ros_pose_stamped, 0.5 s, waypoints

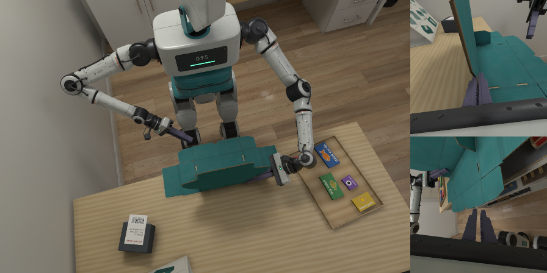R 314 -125 27, 38 74 -55, -25 -49 -83, 9. L 570 108 42, -1 -87 -50, -100 -1 4, 2. Base. Camera 865 -61 1174, -43 1 -90, 18 98 -7
right_pose: {position: {x: 0.3135, y: -0.1245, z: 0.0271}, orientation: {x: -0.857, y: 0.204, z: -0.112, w: 0.460}}
right_gripper: {position: 0.0094}
left_pose: {position: {x: 0.5695, y: 0.1085, z: 0.0422}, orientation: {x: 0.621, y: -0.604, z: 0.343, w: 0.364}}
left_gripper: {position: 0.0024}
base: {forward: 0.0000, left: 0.0000, turn_left: 0.000}

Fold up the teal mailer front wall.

right_pose: {position: {x: 0.3256, y: -0.0953, z: -0.0197}, orientation: {x: -0.838, y: 0.223, z: -0.126, w: 0.482}}
right_gripper: {position: 0.0097}
left_pose: {position: {x: 0.5691, y: 0.1081, z: 0.0402}, orientation: {x: 0.620, y: -0.605, z: 0.343, w: 0.363}}
left_gripper: {position: 0.0003}
base: {forward: 0.0002, left: 0.0000, turn_left: 0.000}
